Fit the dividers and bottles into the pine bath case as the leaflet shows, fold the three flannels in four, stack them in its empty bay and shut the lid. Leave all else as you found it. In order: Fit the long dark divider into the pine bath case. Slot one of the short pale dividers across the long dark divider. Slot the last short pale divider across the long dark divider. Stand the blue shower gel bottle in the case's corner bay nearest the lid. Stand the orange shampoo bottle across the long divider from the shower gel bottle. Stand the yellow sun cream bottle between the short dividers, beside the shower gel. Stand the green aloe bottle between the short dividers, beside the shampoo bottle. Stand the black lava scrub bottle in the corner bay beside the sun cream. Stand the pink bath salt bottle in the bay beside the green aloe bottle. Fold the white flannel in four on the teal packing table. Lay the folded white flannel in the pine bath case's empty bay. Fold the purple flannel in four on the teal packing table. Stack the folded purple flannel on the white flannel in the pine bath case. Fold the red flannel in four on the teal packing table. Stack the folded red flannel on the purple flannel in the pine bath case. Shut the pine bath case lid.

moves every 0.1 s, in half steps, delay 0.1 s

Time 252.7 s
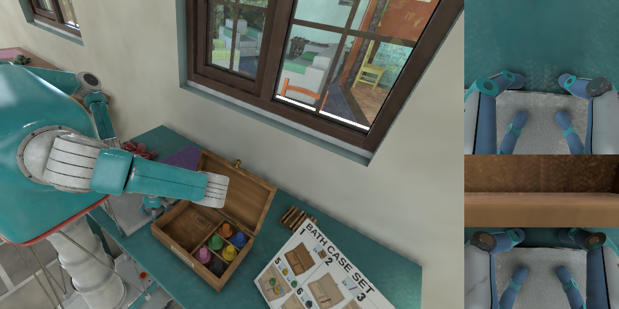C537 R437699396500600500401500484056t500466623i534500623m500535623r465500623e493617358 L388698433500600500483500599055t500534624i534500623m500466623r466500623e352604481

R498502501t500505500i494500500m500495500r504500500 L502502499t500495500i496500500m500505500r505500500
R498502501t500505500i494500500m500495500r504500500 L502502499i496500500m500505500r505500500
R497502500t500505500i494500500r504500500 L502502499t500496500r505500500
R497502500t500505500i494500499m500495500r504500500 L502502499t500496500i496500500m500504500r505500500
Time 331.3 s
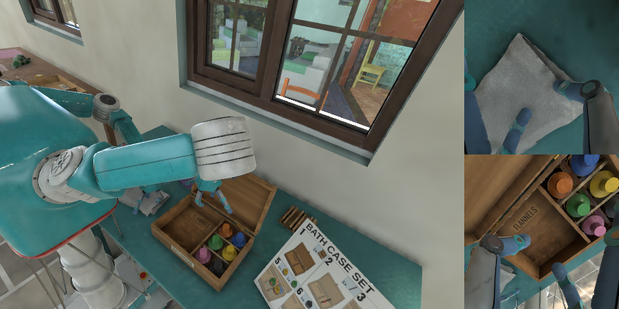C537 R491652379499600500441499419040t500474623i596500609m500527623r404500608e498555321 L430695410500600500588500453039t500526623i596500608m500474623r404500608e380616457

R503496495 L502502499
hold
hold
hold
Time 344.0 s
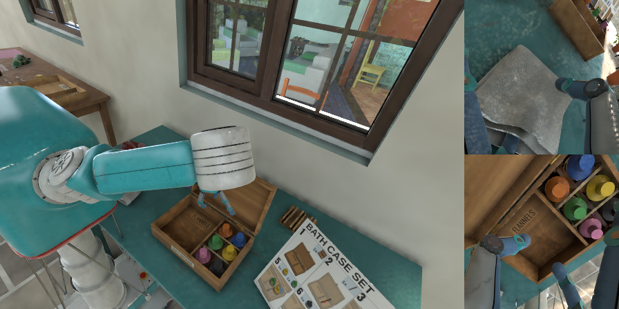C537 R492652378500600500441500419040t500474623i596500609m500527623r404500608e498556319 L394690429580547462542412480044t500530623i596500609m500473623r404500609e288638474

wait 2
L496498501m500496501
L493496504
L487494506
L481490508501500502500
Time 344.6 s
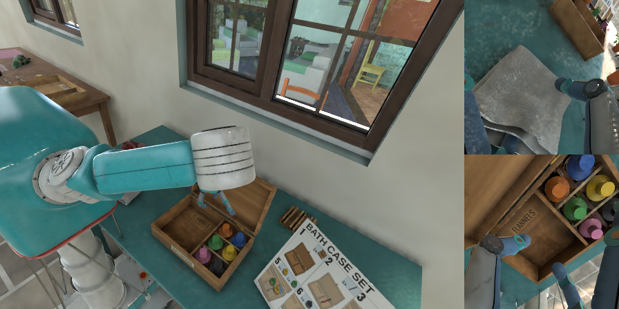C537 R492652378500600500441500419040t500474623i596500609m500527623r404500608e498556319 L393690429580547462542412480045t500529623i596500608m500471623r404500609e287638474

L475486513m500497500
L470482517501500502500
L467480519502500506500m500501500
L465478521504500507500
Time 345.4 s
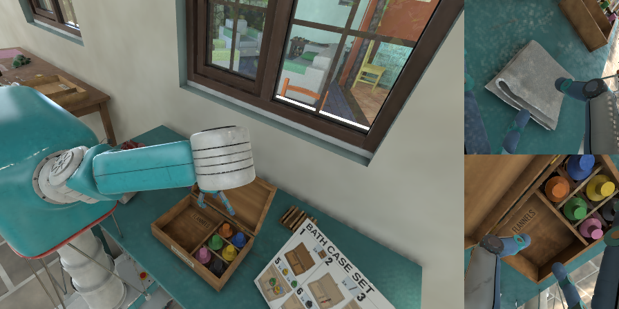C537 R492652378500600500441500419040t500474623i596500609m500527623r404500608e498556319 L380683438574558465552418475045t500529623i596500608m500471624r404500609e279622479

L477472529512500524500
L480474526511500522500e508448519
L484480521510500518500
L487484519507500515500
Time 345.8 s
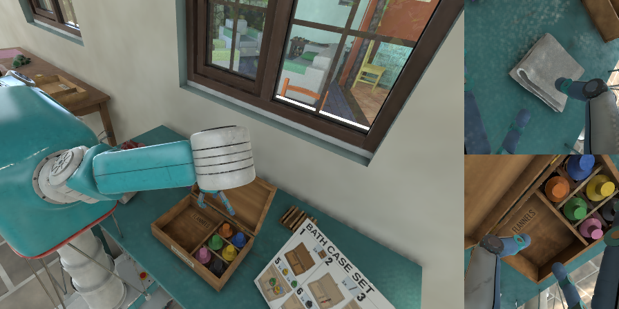C537 R492652378500600500441500419040t500474623i596500609m500527623r404500608e498556319 L375678444563572470565430469045t500529623i596500608m500471624r404500609e279611483

L489488512505500509500
L495492507502500506500
hold
L500496500
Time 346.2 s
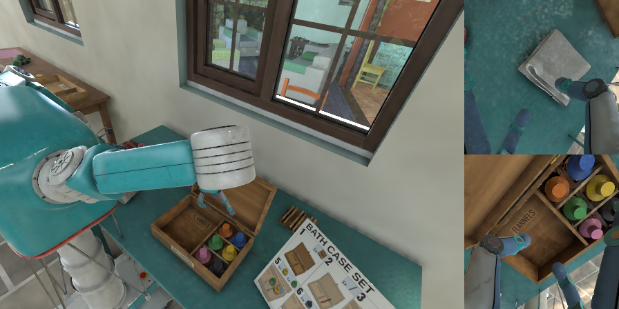C537 R492652378500600500441500419040t500474623i596500609m500527623r404500608e498556319 L373677447558577472569436467045t500529623i596500608m500471624r404500609e280606485

hold
hold
R494498502500502500500t500496500m500503500 L498498501
R488498504500504500500t500488500m500512500e504504507 L497498503501500502500
R478500511500508500500e506508513 L495496504
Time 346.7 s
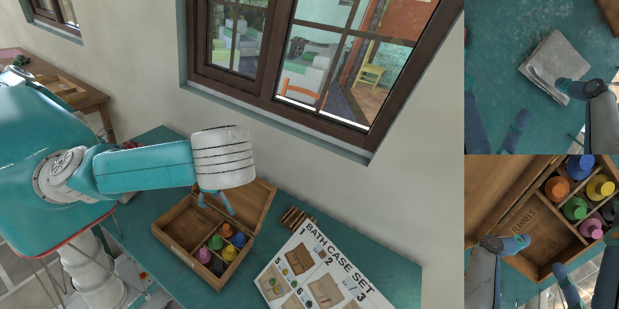C537 R492652378500600500440500420041t500473623i596500609m500527623r404500608e499556319 L373677447558577472569436467045t500529623i596500608m500471624r404500609e280605485

R470502517500512500500m500509500e509512521 L494494505501498504500
R458504524500516500500e511514535 L491494508499496506500
R447504530500520500500e511514548 L489492512501494507500
R441504535500524500500e510508559 L487492513501494507500
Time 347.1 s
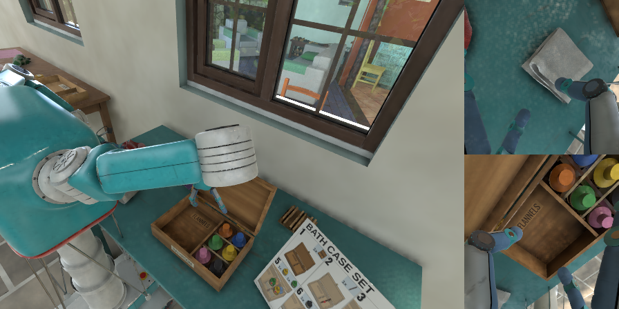C537 R486653382500600500434500425063t500462623i596500609m500538623r404500608e500558324 L372676448556578473572438468045t500529623i596500608m500471624r404500609e280604485

R438504538500526500500e504500571 L487490513501496507500
R435506537498526501500e497496582 L487492513501496507500
R435506537500524503500 L487492513502494509500
R435506537501524502500 L487492513502494509500
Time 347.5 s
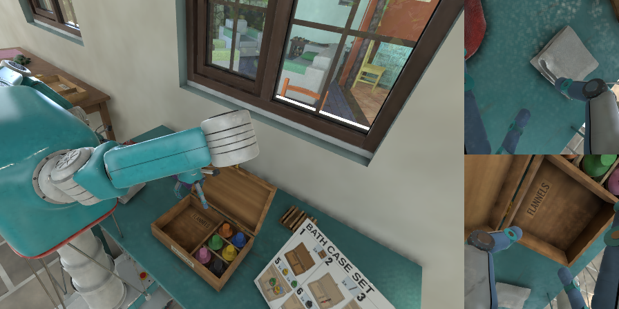C537 R473655390500600499421500438064t500462623i596500609m500538623r404500608e501558339 L369675451552582476576442470045t500529623i596500608m500471624r404500609e278600485

R437506536500526500500 L487492513501496507500
R435508537500526500500 L486492514501496507500
R437510536500526500500 L487492516501494507500
R437512533500526500500e472508580 L487490513502494509500
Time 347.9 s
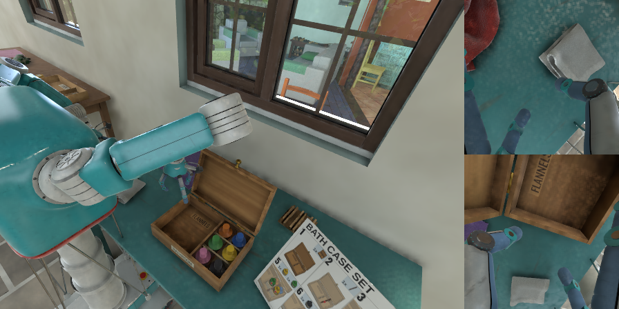C537 R459657398500600499411500454064t500462623i596500609m500538623r404500608e498559356 L366674454548585478580447473045t500529623i596500608m500471624r404500609e277597484

R436516532501526502500e468510578 L487492513500494510500
R434520530501526502500 L487492513499494508500
R436522529500526500500 L487492513501496507500
R437522528500526500500 L487492513501496507500
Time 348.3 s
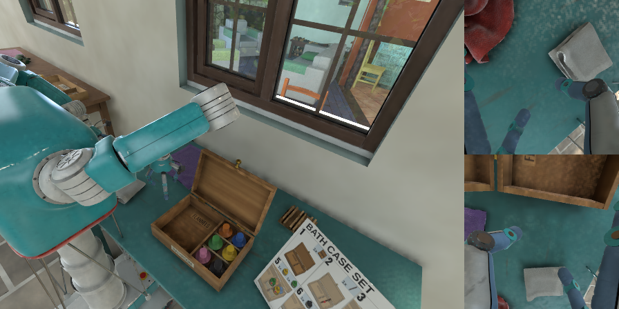C537 R445661405500600500404500471064t500462623i596500609m500538623r404500608e492561373 L364673457544588481585453476045t500529623i596500608m500471624r404500609e277594484

R436522526500526500500 L487492513501494507500
R436524526500528500500 L487492513502494509500
R436524529500528500500 L487490513502496509500
R436522529501526502500 L487490513501496507500
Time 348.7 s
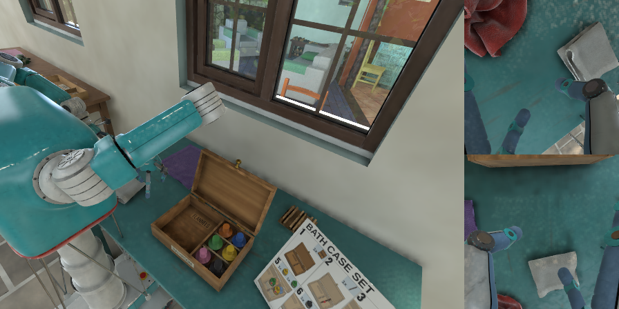C537 R432666411500600499400500491064t500462623i596500609m500538623r404500608e483568387 L361671461539590483588458479045t500529623i596500608m500471624r404500609e276592483

R436522526501526502500e452530549 L486492514501494507500
R436524526500526500500e448528547 L486492514502494509500
R436524526500526500500e447532543 L487492513502494509500
R437526528500526500500e451534538 L487492513499494508500
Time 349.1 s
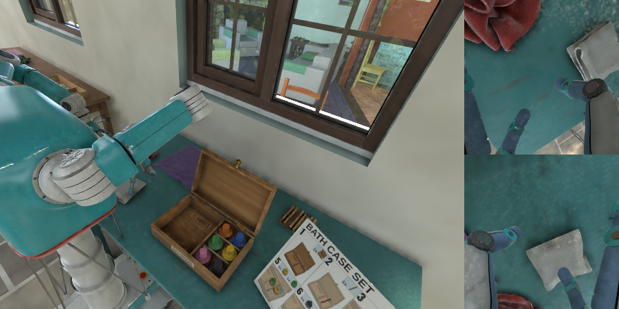C537 R418672418500600500401500510064t500462623i596500609m500538623r404500608e473574398 L358670464534593485591463482045t500529623i596500608m500471624r404500609e275589483

R440528528500524500500e448538535 L487492513501496507500
R443536526500522500500e450542530 L487492513501496507500
R447542520501520502500 L487492513501494507500
R456544518501518502500 L489492512501494507500
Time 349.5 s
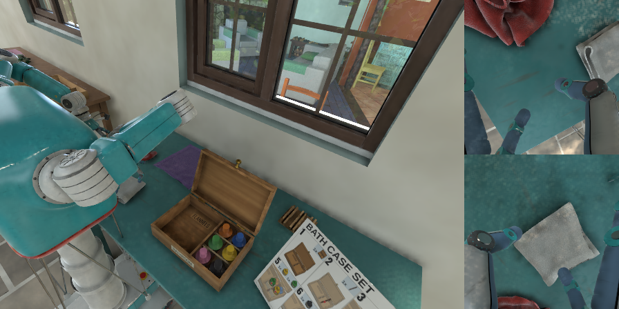C537 R405679424500600499404500528064t500462623i596500609m500538623r404500608e461583406 L355669467529595487594469485045t500529623i596500608m500471624r404500609e274587482

R460544517500514500500 L489492512501496507500
R467538514500512500500 L490492510501496507500
R475530510500510500500 L491494508
R484520505 L495496504500498503500
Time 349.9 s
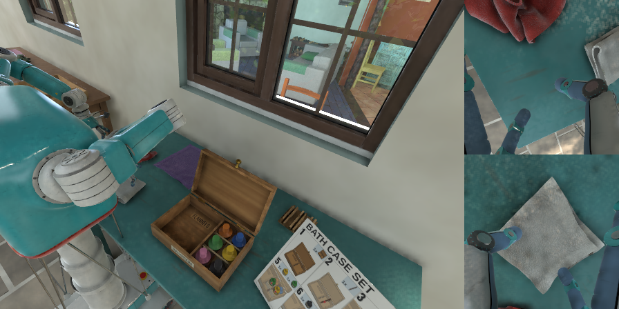C537 R396688427500600499408500539064t500462623i596500609m500538623r404500608e453592410 L353668470525596488596474489045t500529623i596500608m500471624r404500609e274586482

R490510503500504500500 L497496503
R494504502 L500496500501500502500
hold
hold
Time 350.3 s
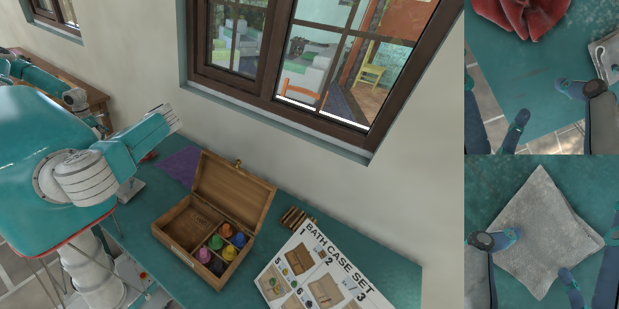C537 R394692429500600499409500542064t500462623i596500609m500538623r404500608e450596410 L352668471523597488596476490045t500529623i596500608m500471624r404500609e274585482

L499498498
hold
hold
R502496499
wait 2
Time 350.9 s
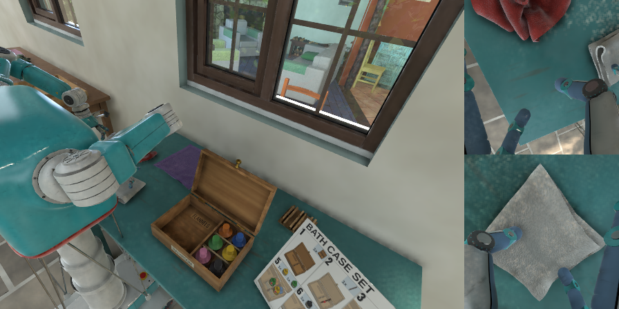C537 R394692428500600499409500542064t500462623i596500609m500538623r404500608e450596410 L352668470523597489596476489045t500529623i596500608m500471624r404500609e274585482

hold
R499500498
R499504498
R499506498
R500506500
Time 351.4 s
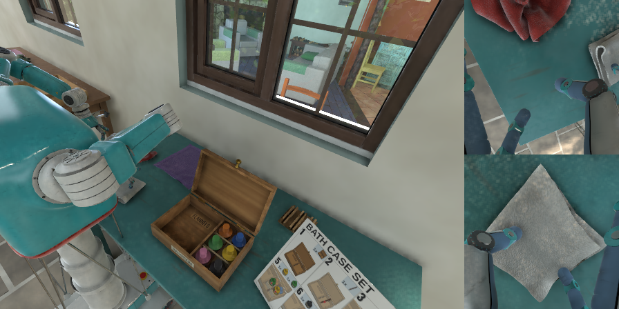C537 R394693428500600499409500542064t500462623i596500609m500538623r404500608e450596410 L352668470523597489596476489045t500529623i596500608m500471624r404500609e274585482

R500508500
R500508500
R499504498
R499500498
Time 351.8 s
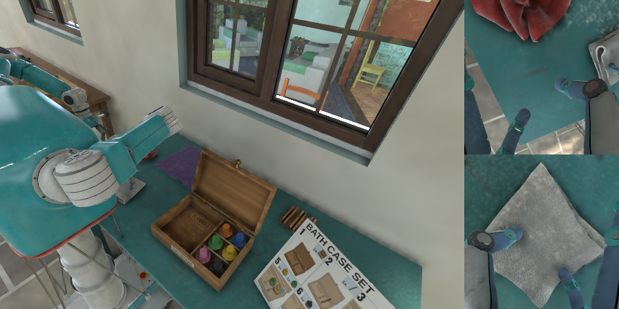C537 R394695429500600499409500542064t500462623i596500609m500538623r404500608e450598410 L352668470523597489596476489045t500529623i596500608m500471624r404500609e274585482

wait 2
R500500500
R500502500
R499502498
R499502498
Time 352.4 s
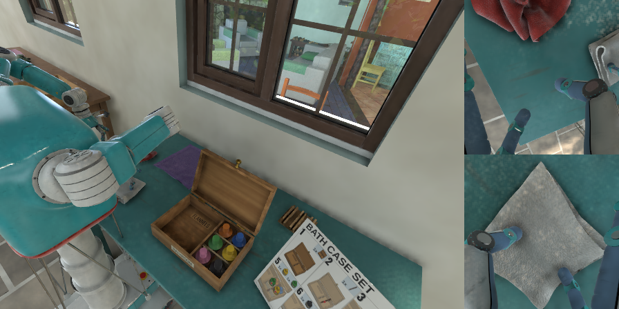C537 R394695429500600499409500542064t500462623i596500609m500538623r404500608e450598410 L352668470523597489596476489045t500529623i596500608m500471624r404500609e274585482

R499504498
R500504497
R500504497
hold
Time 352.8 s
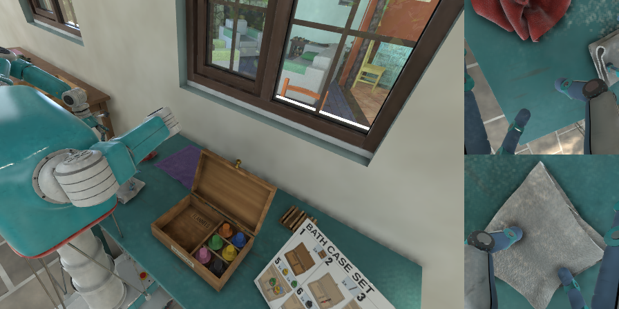C537 R394696428500600499409500542063t500462623i596500609m500538623r404500608e450599410 L352668470523597489596476489045t500529623i596500608m500471624r404500609e274585482

R500500500
R500500500
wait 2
Rt500504500m500496500
R500502500t500505500m500495500
Rt500505500m500495500
